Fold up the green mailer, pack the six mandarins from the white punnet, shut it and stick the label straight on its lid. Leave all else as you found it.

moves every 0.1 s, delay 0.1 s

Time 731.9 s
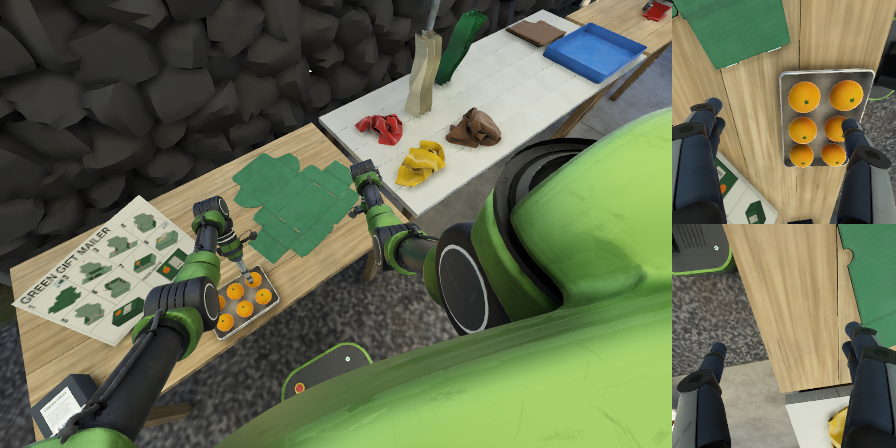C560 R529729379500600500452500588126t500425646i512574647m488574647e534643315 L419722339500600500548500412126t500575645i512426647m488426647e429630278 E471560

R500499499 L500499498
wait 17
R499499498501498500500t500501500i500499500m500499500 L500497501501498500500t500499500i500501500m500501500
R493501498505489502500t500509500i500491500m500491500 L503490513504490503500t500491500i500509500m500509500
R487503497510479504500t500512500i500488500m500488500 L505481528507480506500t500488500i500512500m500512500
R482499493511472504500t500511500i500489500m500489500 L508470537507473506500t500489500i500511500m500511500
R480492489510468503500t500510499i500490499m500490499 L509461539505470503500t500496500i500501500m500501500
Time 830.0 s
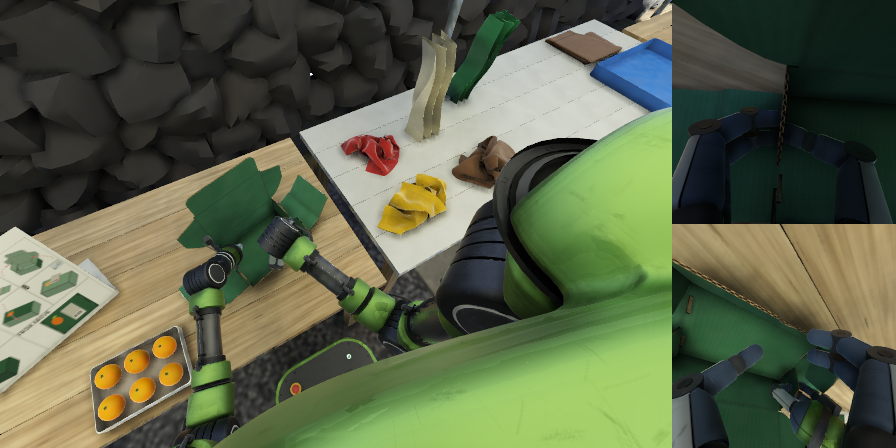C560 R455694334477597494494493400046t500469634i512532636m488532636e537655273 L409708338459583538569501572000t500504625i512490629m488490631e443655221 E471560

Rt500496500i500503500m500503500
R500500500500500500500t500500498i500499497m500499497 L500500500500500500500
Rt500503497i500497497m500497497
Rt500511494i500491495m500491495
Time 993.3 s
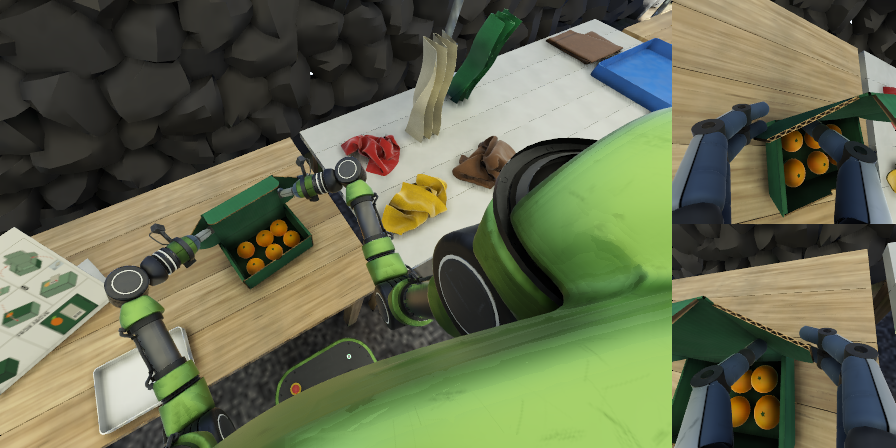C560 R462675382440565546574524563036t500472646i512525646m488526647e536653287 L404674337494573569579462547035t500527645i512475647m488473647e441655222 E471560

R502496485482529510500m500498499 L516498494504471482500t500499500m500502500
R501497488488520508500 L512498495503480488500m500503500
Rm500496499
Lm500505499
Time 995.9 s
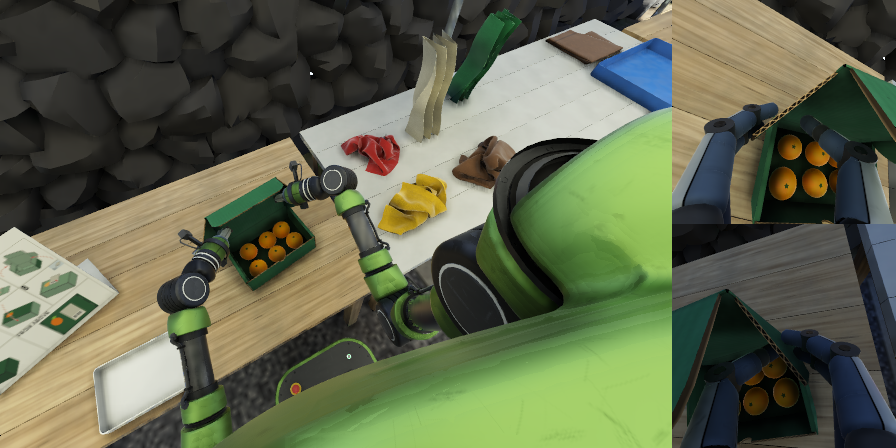C560 R462674374459577548586516549001t500492640i512505641m488515645e536654280 L414674335462568562571478567031t500527645i512487647m488470647e447655207 E471560

R499498493502499498500i500495499 L507498500501501504500i500506500m500502499
R499498493502499499500t500509497i500493498m500486495 L507499500501501503500t500496499i500504498m500505498
R499499493502499499500i500491496 L507500499501501502500t500488496i500510495m500511497
R498499493t500509496i500490496m500487496 L507501500501501502500t500481493i500516492m500517495
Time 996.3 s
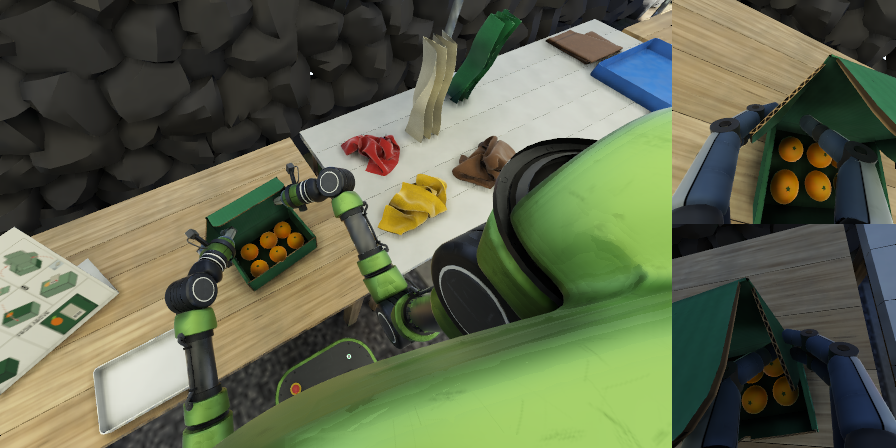C560 R462674372460577549586513550000t500493641i512506643m488512644e537654279 L416674336459566563572481567028t500525645i512488648m488471646e447654206 E471560

R498500493502499499500t500510496i500489495 L507501500502501502500t500482493i500517492m500517496
R498501492502499499500i500488495m500489496 L506502500502501503500t500487496i500517493m500514497
R498502492502499499500i500487494 L506502500502501503500t500492498i500516494m500509498
R498502492502499500500t500511495i500486493 L505501500t500494499i500516494m500506499
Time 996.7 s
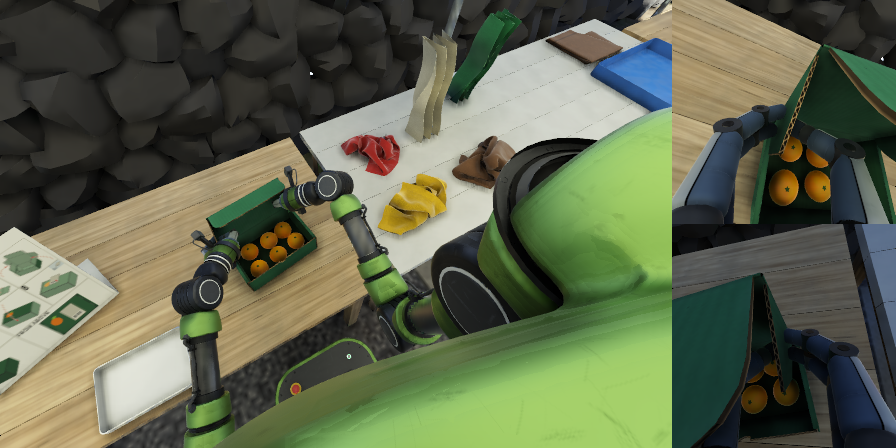C560 R461674371460576551585510551000t500493642i512507643m488510645e537655277 L417675336458564565573482565000t500507639i512495645m488487643e447654205 E471560

R499502494501499500500i500485493 Lt500493498i500517493m500506499
R499501496i500484492m500492497 L502501501t500492497i500518492
Lt500491496i500519491m500506498
Li500520491m500506498
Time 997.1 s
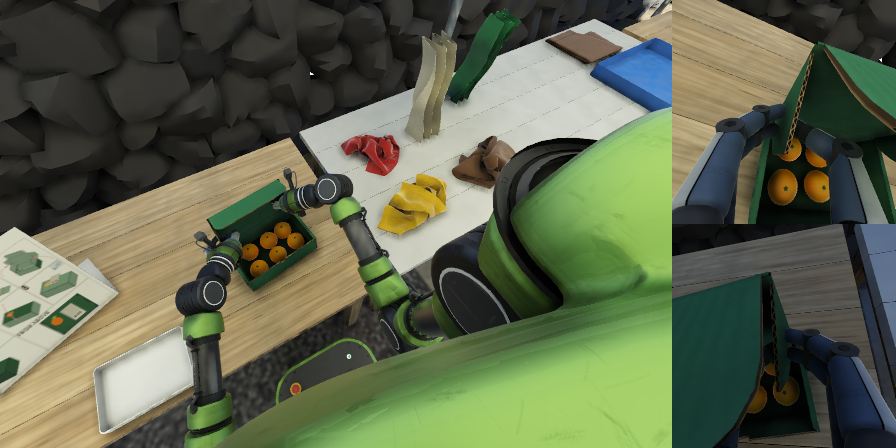C560 R461674370460576552585509552000t500493642i512508644m488509645e538655276 L418675336457562565574483565000t500507640i512495646m488489644e447654204 E471560

hold
R501503495503499503500t500510495i500483491 L504503499505502503500
R505506491511499508500 L510506496514505508500
R510509487517498512500 L514510491520507511500
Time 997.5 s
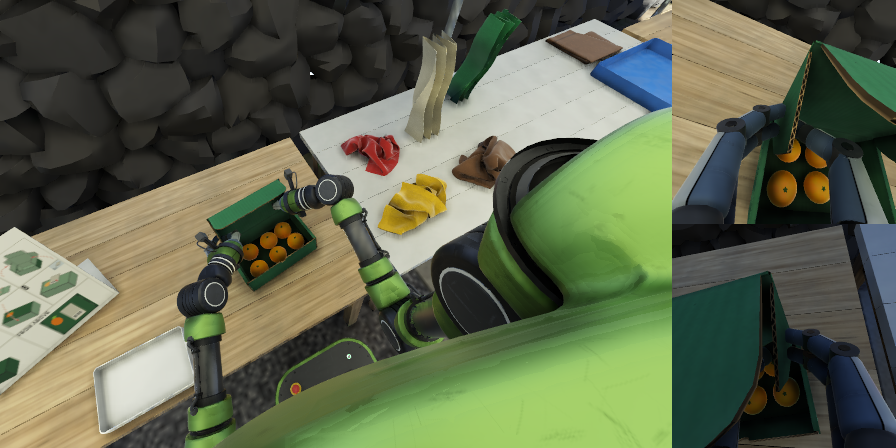C560 R461675369457572555585510552000t500493642i512508643m488509645e540655273 L420675336456556570576481562000t500508641i512494647m488490643e448654201 E471560

R511512485519498513500 L513513488519506512500t500490496m500504499
R511513486518497512500t500510496i500482491m500493498 L510515488516505513500t500489495i500522489m500503499
R510515487518496511500 L508516489514504513500
R510517489518495510500 L507518489513504514500
